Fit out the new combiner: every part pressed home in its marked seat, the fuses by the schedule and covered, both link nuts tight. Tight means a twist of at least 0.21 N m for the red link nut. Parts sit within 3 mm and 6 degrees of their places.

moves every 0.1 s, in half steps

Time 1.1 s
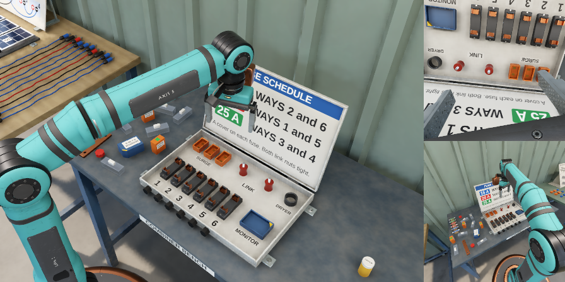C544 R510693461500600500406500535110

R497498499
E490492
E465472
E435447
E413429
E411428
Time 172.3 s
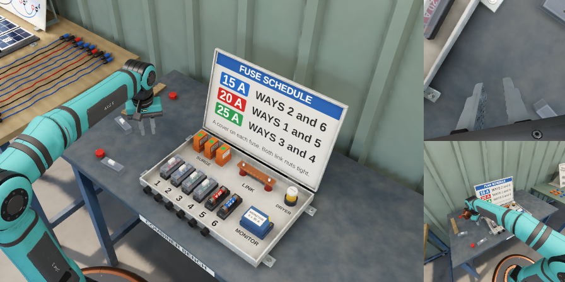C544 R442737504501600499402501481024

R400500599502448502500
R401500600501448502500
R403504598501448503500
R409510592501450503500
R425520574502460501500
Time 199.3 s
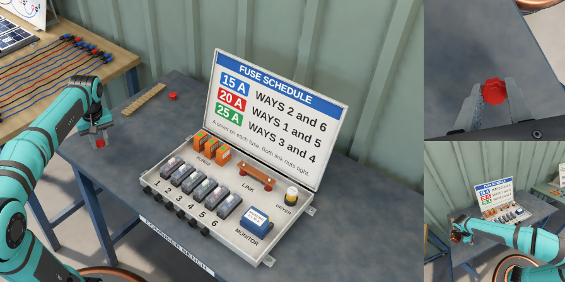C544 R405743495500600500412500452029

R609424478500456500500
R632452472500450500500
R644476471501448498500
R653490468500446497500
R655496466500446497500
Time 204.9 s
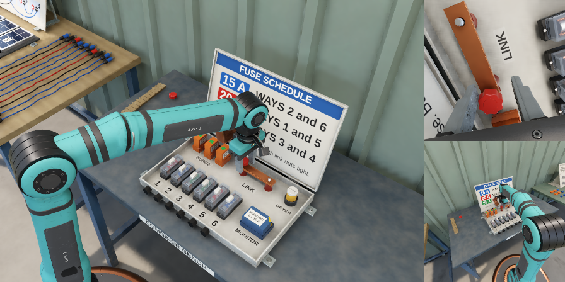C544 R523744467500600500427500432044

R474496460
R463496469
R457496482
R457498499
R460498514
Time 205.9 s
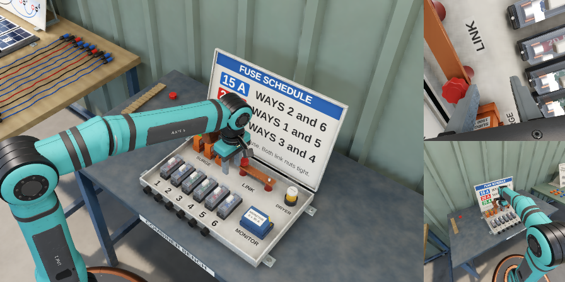C544 R512744467499600499426499433042

R520498543
R535498532
R542498520
R543498501
R543498486
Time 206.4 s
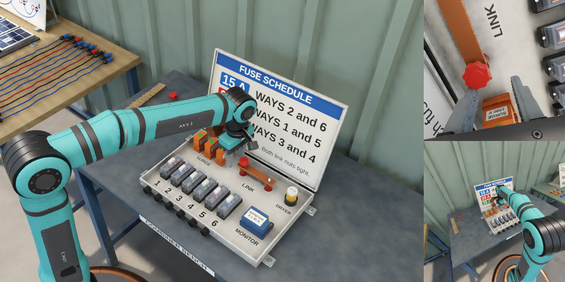C544 R516744474499600500427500432044

R540498472
R534498463
R524498460
R515498457
R498498458
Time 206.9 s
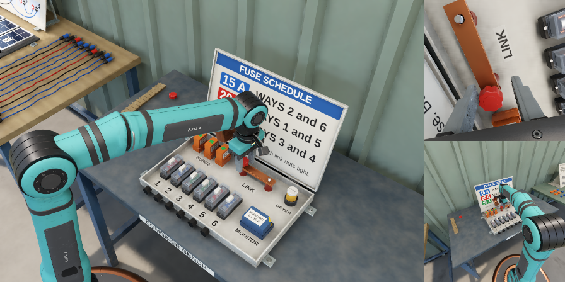C544 R523744468500600501427500432044

R483496457
R469496466
R461496475
R459496492
R459498506
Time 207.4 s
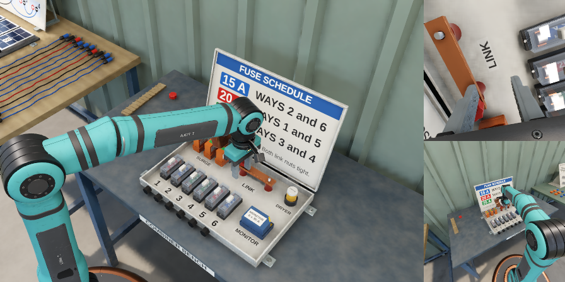C544 R519744462500600500426500432044

R460498520
R462498533
R469498540
R479498543
R493498543
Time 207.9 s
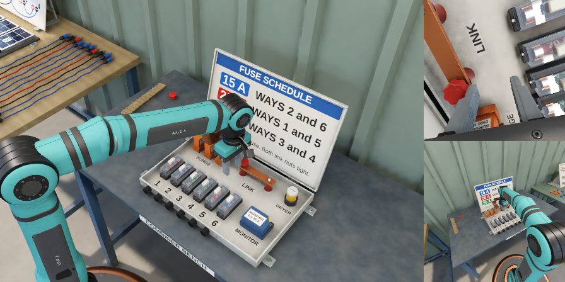C544 R512744466500600499426499433042

R512498543
R527498538
R537498528
R541498511
R544498494
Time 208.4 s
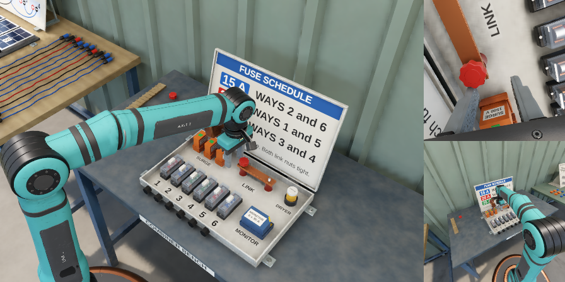C544 R515744474499600500427499432044

R543496477
R537496466
R530496459
R523496458
R507498457
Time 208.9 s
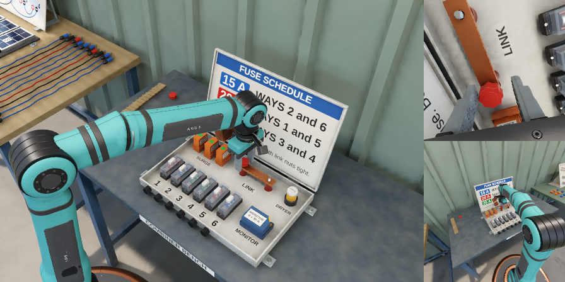C544 R523744469500600501427500432045

R491498456
R474498460
R465498468
R460496482
R457496496
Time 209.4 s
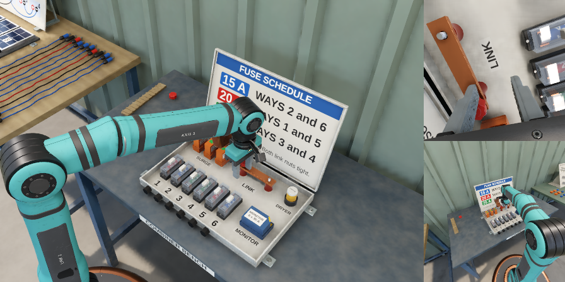C544 R520744462500600500426500432044

R458498513
R459498527
R456498536
R458498540
R472498545
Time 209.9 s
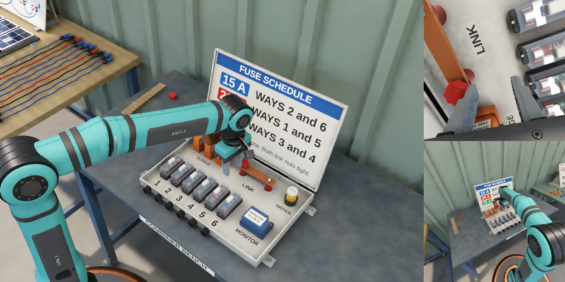C544 R512744466500600500426500432043

R491496549
R515496546
R532498543
R544498529
R550498513
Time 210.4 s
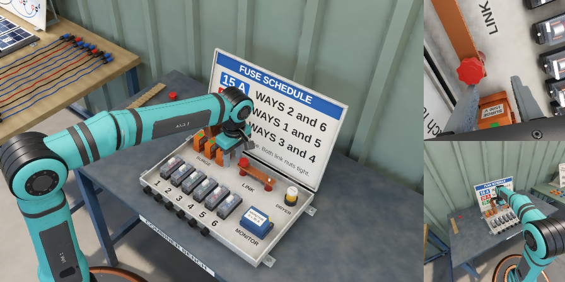C544 R514744474500600500426500432044

R549498494
R546496477500492500500
R530496476500458500500
R518496484500416500500
R506496492500380497500
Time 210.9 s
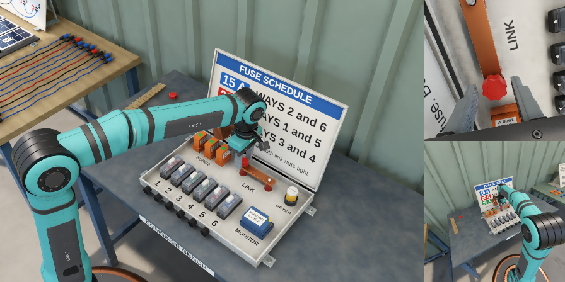C544 R522744472499600500438500421044

R500498497500370497500
R497498499499400498500
R497496499500440500500
hold
hold
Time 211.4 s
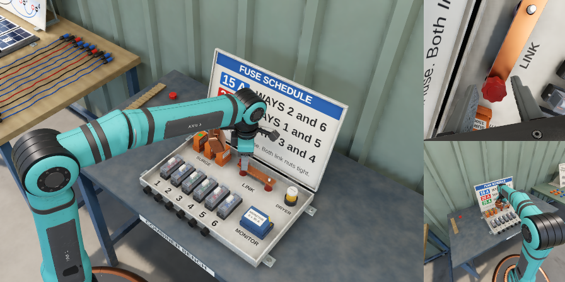C544 R523744472500600500494500400044

hold
R498498500
R498498500500492500500
R498498500500456500500
R498498498500422500500
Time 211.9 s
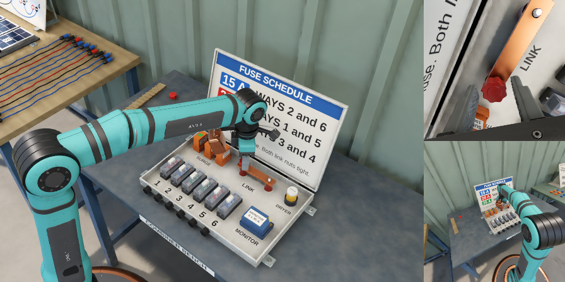C544 R523744472500600500505500400044

R498498498500424500500
hold
hold
R498496499501492498500
hold
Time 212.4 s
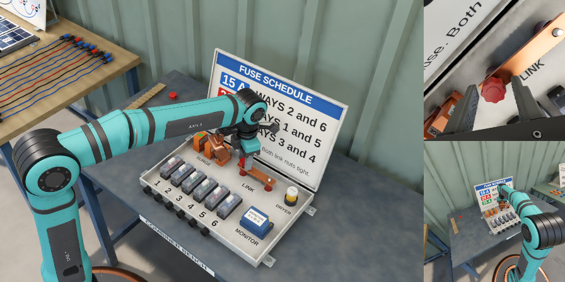C544 R523744472500600500533500405044

hold
R496496499500500500500
R496498499500504500460
R496498499500522500460
R498498499500544500460
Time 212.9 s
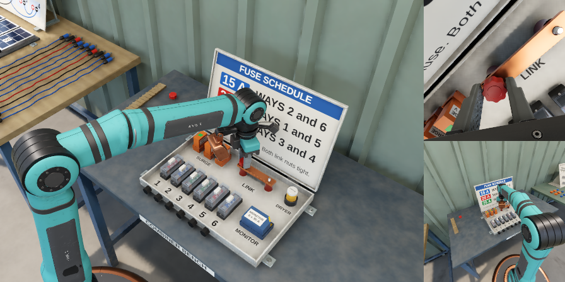C544 R523744472500600500528500404031

R499498497500560500500
R499498498500570500500
R498498498500574500500
R498498498500574500500
R498498498500574500500
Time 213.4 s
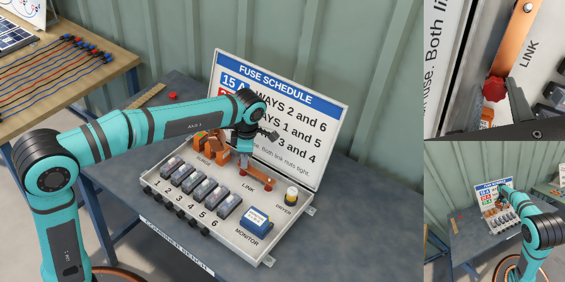C544 R523744472500600500483500401031

R498498498500574500500
R498498498500574500500
R497498499500574500500
R499496498500574500500
R499496498500574500500
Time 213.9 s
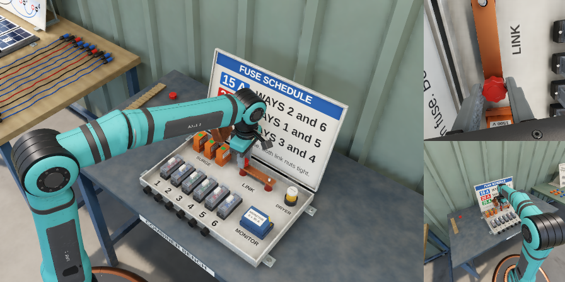C544 R523744472500600500439500421031

R499496498500574500500
R499496498500574500500
R500496500500574500500
R500496500500572500500
R500496500500554500500
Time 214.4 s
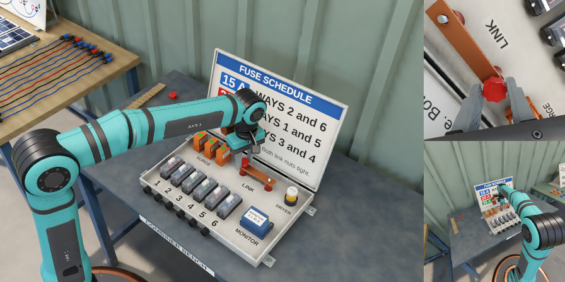C544 R523744472500600499410500457031

R498498499500488500500
hold
hold
hold
hold
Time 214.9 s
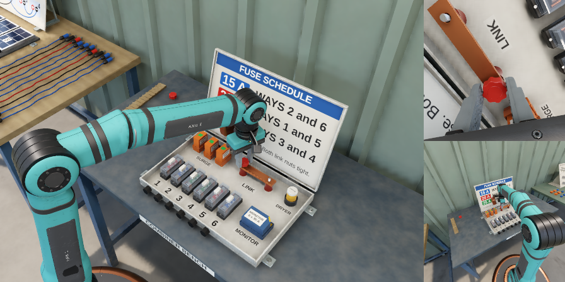C544 R523744472500600499413499450031

R497498501501508498500
R497498501501520498500
R497498501503522499500
hold
hold
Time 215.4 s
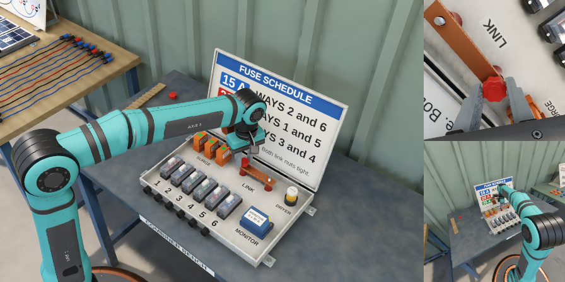C544 R522744472500600500409500457030

hold
hold
R498498499501514498500
R498498499501524498500
R498498499500524500500
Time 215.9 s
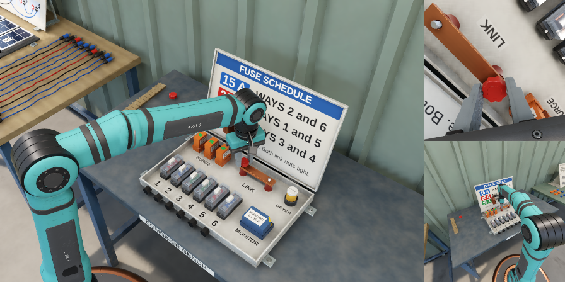C544 R522744472500600500407500464030

R498498499500518500500
hold
hold
hold
hold
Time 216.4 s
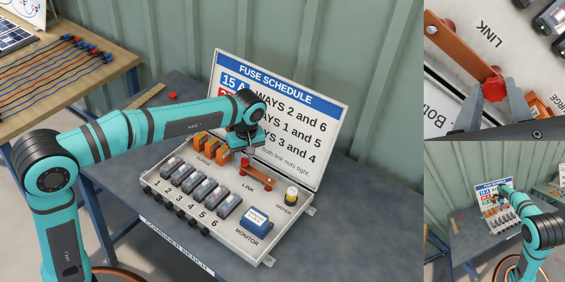C544 R522744472500600500405500470029

R498496499501466498513
R498496499501434498500
R498496499501406498500
R498496499500396500500
R498498499500392500500
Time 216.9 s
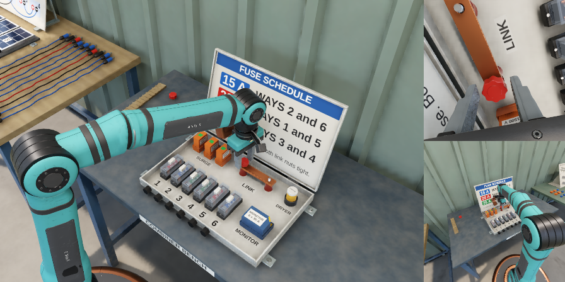C544 R522744472500600501428501430042

R498498499500398500500
R497498500500424500500
R497496499500454500500
hold
hold
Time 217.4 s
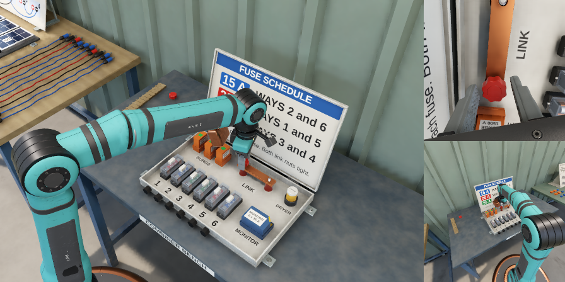C544 R523744472500600501462501407042

hold
R497498499
R497498499500504500460
R497498499500524500460
R497498499500546500468
R497498497499564498500
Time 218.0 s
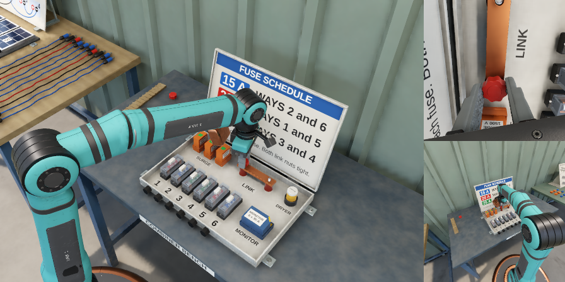C544 R522744472500600501455500411030

R498498496499574498500
R499498498500576500500
R499498498500576500500
R497498500500484500500
hold
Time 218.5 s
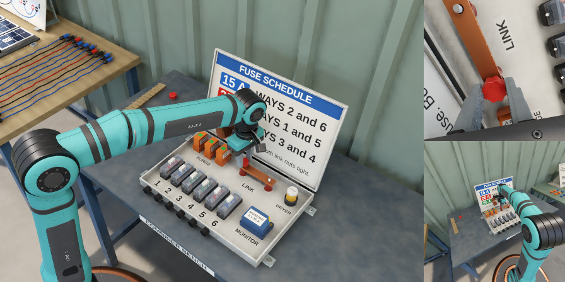C544 R522744472500600500423500436029

hold
hold
hold
R497496500500494500513
R497494500
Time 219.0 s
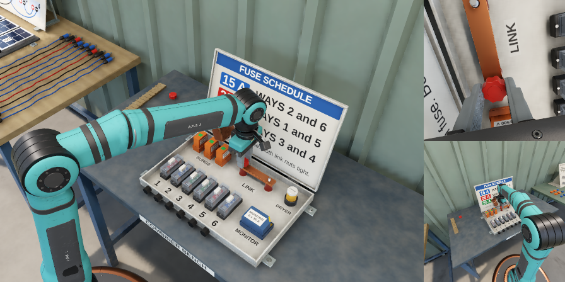C544 R522744472500600500436500423035

hold
R497490497
R494476499
R487460506
R462454526
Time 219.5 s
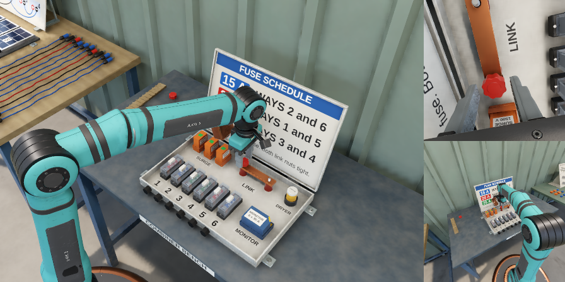C544 R522741472500600500437500422042

R431458545
R402472567
R385482581
R377492587500498500500
R374494589
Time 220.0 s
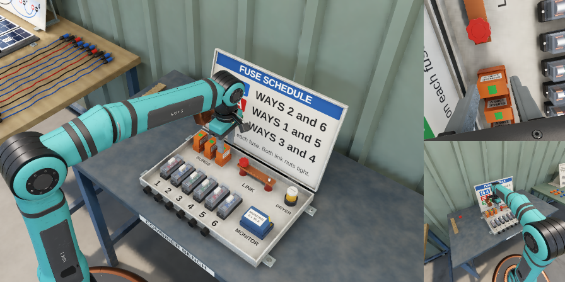C544 R506736484500600500437500422042

R374498592
R377498596501498502500
R382498602501496502500
R387498608
R394498614501496502500
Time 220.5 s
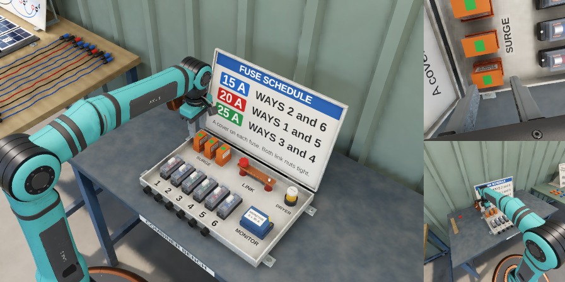C544 R483736503501600500439500421042

R402498622501496502500
R412498629
R422498635501496502500
R436500641
R448498647501496502500
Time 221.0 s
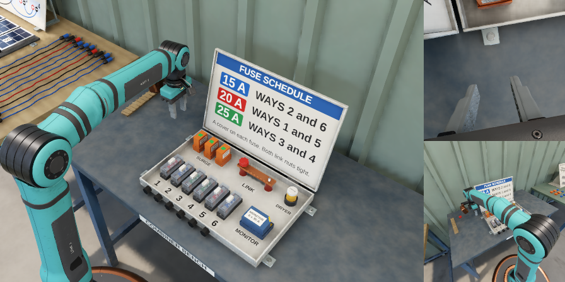C544 R467736527500600499440500420042

R459498650
R468498653
R475500652502498499500
R479506651
R482524642502498499500
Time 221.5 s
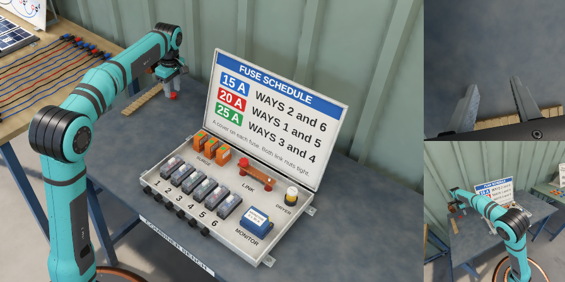C544 R461736556500600499442500419042

R482542626
R486554591
R491554556
R496536525
R499520508
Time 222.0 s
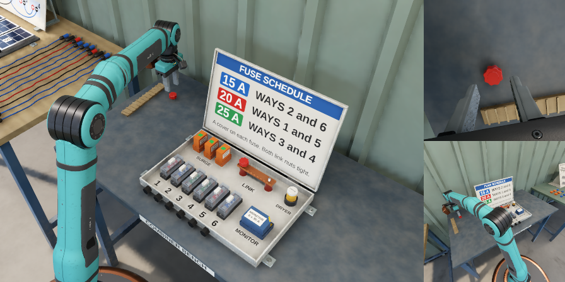C544 R458745574500600500442500418042

hold
hold
hold
hold
R500512497500502500500
R500528497500506500500
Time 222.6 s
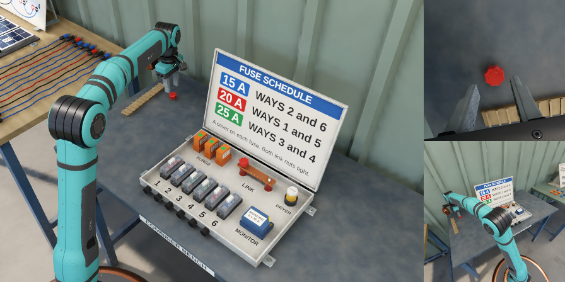C544 R458746574500600500442500419042

R500546497500508500500
R500554497
R499548498
R499538498
hold
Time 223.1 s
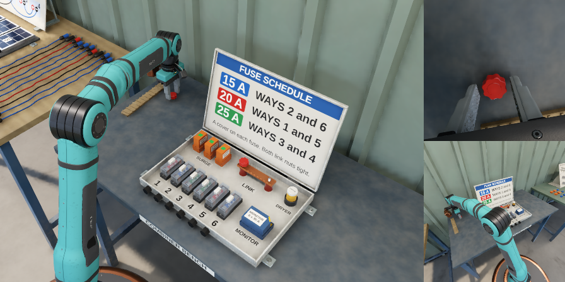C544 R458756574500600500439500421042

hold
hold
hold
R500498497500500500460
R500498497500500500460
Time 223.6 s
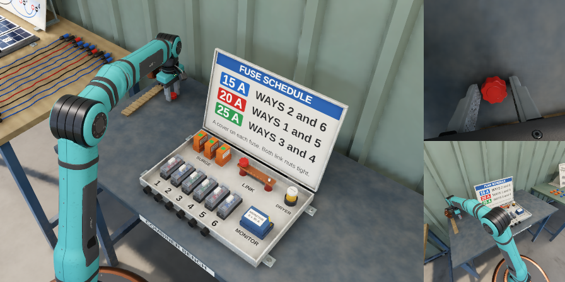C544 R458757574500600500439500421029

R500498497500500500471
hold
R499494498
R499478498
R499454496
R502420486
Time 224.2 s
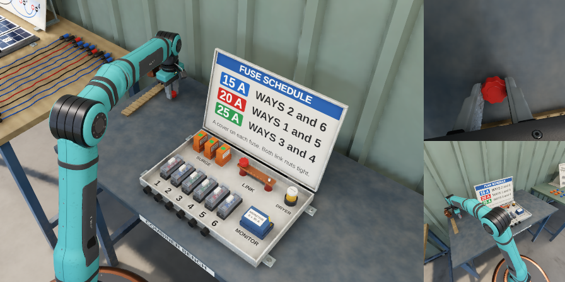C544 R458754574500600500439500421029

R505396471500498500500
R512392443500494500500
R518404415500492500500
R524434389500488500500
R529460370500486500500
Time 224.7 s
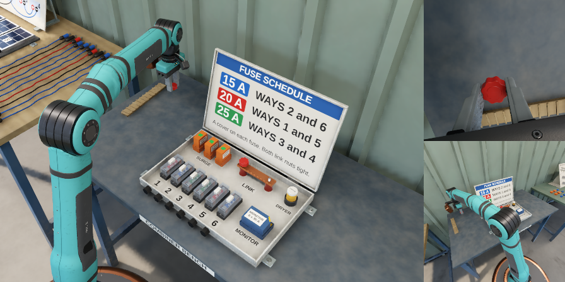C544 R461737561500600500443500418029

R531480360500482500500
R534490354500480500500
R536496353500478500500
R540496354500474500500
R547498356497472499500
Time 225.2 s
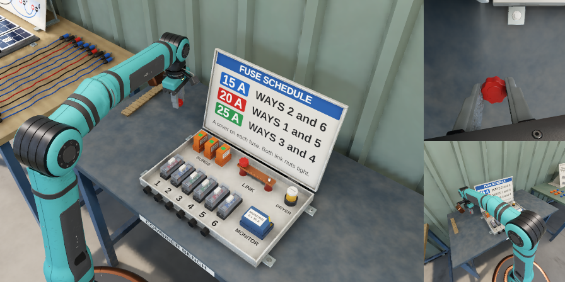C544 R468735534500600501455501410029

R553498359497468499500
R561498363497466499500
R567498367500464500500
R576496372500462500500
R582498375499460498500
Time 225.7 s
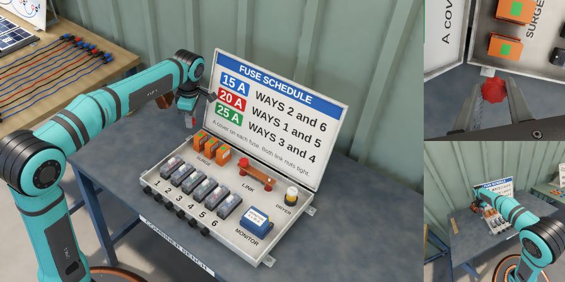C544 R481735508499600501477501403029

R590498379499460498500
R597498384498462498500
R603496390498466498500
R609498397498468498500
R613498402498470498500
